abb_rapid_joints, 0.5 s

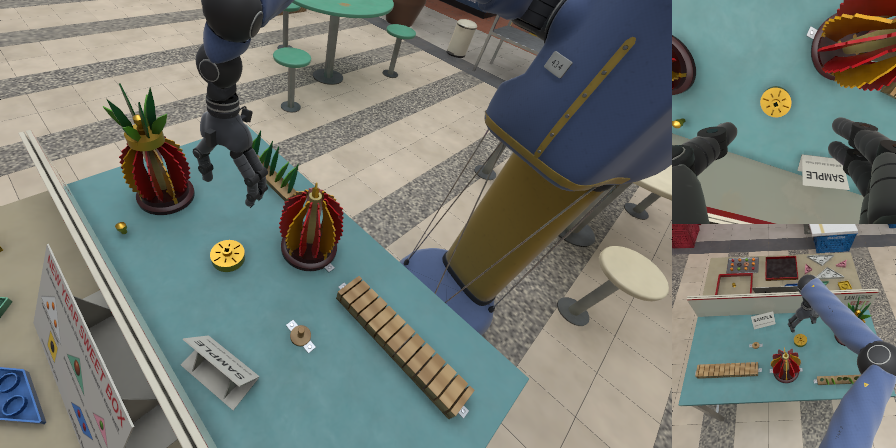R joints 104 20 -115 69 -70 19 13, 977 -130 270, 6 8 -99, -61 79 3, 109, tips 0 -66 177, 15 65 178, -15 65 178. Torso joints 795. Base. Camera 1059 447 813, -37 -54 -76, -90 42 13
MoveAbsJ [103.6,20.2,-114.8,68.6,-69.5,19.4,12.7], vmax, fine, tool0;
g_MoveTo 109.4;
Set_thumb [0.0,-66.5,176.9];
Set_index [15.2,65.4,178.3];
Set_middle [-15.2,65.3,177.9];
Set_torso [795.1];
Set_base [0.0,0.0,0.0];

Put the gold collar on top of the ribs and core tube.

MoveAbsJ [96.7,10.1,-121.6,51.2,-69.6,23.7,7.2], vmax, fine, tool0;
g_MoveTo 109.7;
Set_thumb [0.0,-66.7,176.9];
Set_index [15.2,65.8,178.2];
Set_middle [-15.2,65.4,178.2];
Set_torso [794.1];
